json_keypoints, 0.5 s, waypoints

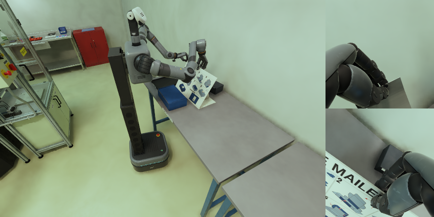R 572 49 1133, -42 -11 -90, 88 21 -43, 0, tips 17 38 123, 24 52 125, 6 52 125, -13 53 120. L 582 361 1089, 66 0 -75, -75 -1 -66, 0, tips 17 -39 123, 24 -52 124, 6 -51 125, -12 -45 120. Base. Camera 20 -1126 1737, 13 76 -64, 98 -21 -5
{"right": {"points": [622.3, 61.6, 1241.6, 563.6, 46.6, 1137.6, 581.2, 50.9, 1129.0], "thumb": [16.8, 37.6, 123.2], "index": [23.9, 51.6, 124.8], "middle": [5.6, 52.4, 124.6], "ring": [-13.1, 52.8, 119.8]}, "left": {"points": [502.3, 360.9, 1179.0, 574.3, 361.4, 1082.5, 589.3, 361.6, 1095.7], "thumb": [17.0, -39.2, 122.5], "index": [23.9, -51.8, 124.3], "middle": [5.6, -50.7, 124.9], "ring": [-12.4, -45.3, 120.1]}, "base": [0.0, 0.0, 0.000]}

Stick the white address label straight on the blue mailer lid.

{"right": {"points": [621.1, 66.5, 1241.9, 562.2, 52.2, 1137.9, 579.8, 56.3, 1129.3], "thumb": [19.0, 54.4, 116.9], "index": [22.9, 40.1, 120.0], "middle": [5.6, 47.2, 122.1], "ring": [-13.1, 50.7, 119.0]}, "left": {"points": [501.9, 360.1, 1179.1, 574.2, 360.7, 1082.8, 589.1, 360.9, 1096.1], "thumb": [18.0, -49.1, 118.6], "index": [22.9, -44.2, 121.2], "middle": [5.6, -45.6, 122.3], "ring": [-12.8, -45.6, 119.9]}, "base": [0.0, 0.0, -0.001]}
